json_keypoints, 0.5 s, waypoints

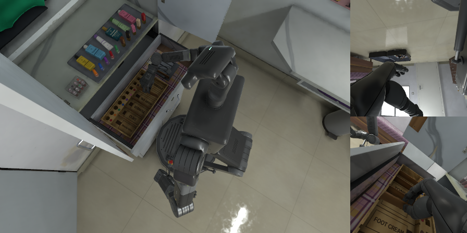R 390 -162 644, -2 25 -97, 20 95 24, 1, tips 14 38 124, 24 53 125, 6 55 124, -10 43 55, -22 42 51. L -105 310 546, -92 -21 34, 40 -46 80, 96, tips 15 12 123, 21 -106 124, 4 -106 125, -13 -107 122, -28 -104 102. Base. Camera 117 309 1815, 4 -30 -95, -94 -34 7
{"right": {"points": [392.9, -191.5, 760.3, 387.9, -171.7, 641.6, 392.1, -152.0, 646.5], "thumb": [14.5, 38.2, 124.2], "index": [24.2, 52.7, 125.5], "middle": [5.6, 55.0, 124.4], "ring": [-10.0, 43.3, 55.4], "little": [-21.8, 41.9, 50.8]}, "left": {"points": [4.8, 336.0, 505.3, -82.0, 283.9, 592.0, -128.4, 336.7, 499.7], "thumb": [15.1, 12.0, 123.1], "index": [21.1, -105.7, 124.2], "middle": [4.0, -106.2, 125.3], "ring": [-12.5, -106.9, 121.6], "little": [-28.1, -104.4, 102.2]}, "base": [0.0, 0.0, 0.000]}

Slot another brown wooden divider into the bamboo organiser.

{"right": {"points": [393.5, -189.1, 755.6, 388.3, -168.6, 637.1, 392.3, -149.6, 641.9], "thumb": [15.9, 50.2, 120.9], "index": [22.7, 46.2, 123.0], "middle": [5.5, 50.5, 122.5], "ring": [-10.2, 43.7, 55.2], "little": [-21.3, 41.4, 51.7]}, "left": {"points": [4.6, 335.7, 505.4, -82.1, 283.6, 592.1, -128.5, 336.4, 499.8]}}
